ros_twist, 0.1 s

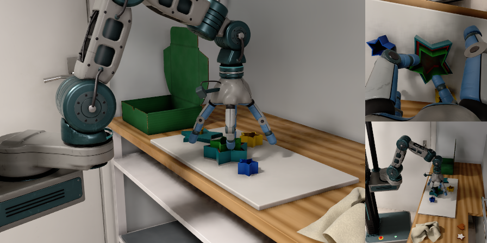R 479 -275 65, 0 0 -100, 81 59 0, 41, tips 0 -30 157, 99 0 155, 0 31 157, -102 0 154. Base. Camera -392 -979 410, 68 69 -26, 70 -71 -3

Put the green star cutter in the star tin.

twist: {linear: {x: 0.000, y: 0.000, z: 0.000}, angular: {x: 0.00, y: 0.00, z: 0.00}}
gripper: {position: 0.043}
thumb: {thumb_x: 0.000, thumb_y: -0.011, thumb_z: 0.001}
index: {index_x: 0.000, index_y: 0.000, index_z: 0.000}
middle: {middle_x: 0.000, middle_y: 0.031, middle_z: 0.001}
ring: {ring_x: 0.000, ring_y: 0.000, ring_z: 0.000}
cmd_vel: {linear: {x: 0.000, y: 0.000}, angular: {z: 0.00}}
